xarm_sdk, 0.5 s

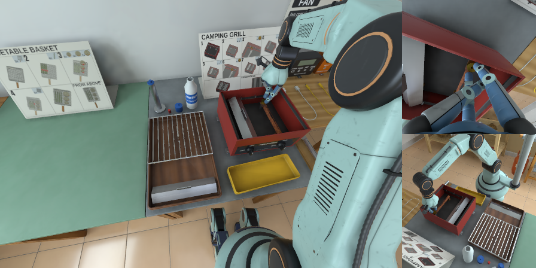R 531 -71 126, -1 0 -100, 2 -100 0, 30, tips 0 34 130, 13 12 156, -16 9 156. Base. Head 0 57. Camera 47 210 576, 54 0 -84, 0 -100 0
arm.set_servo_cartesian([530.6, -71.1, 125.6, 180.0, 0.3, 1.2])
arm.set_gripper_position(182)
arm.move_thumb(0.0, 34.0, 129.7)
arm.move_index(12.8, 12.1, 155.5)
arm.move_middle(-15.8, 8.6, 155.7)
base.move(0.0, 0.0, 0.0)
head.move(-0.1, 57.4)

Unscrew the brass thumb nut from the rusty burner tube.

arm.set_servo_cartesian([539.1, -75.6, 124.3, 179.9, -0.1, -63.3])
arm.move_thumb(0.0, 34.2, 129.6)
arm.move_index(12.8, 12.2, 155.6)
arm.move_middle(-15.6, 8.7, 155.9)
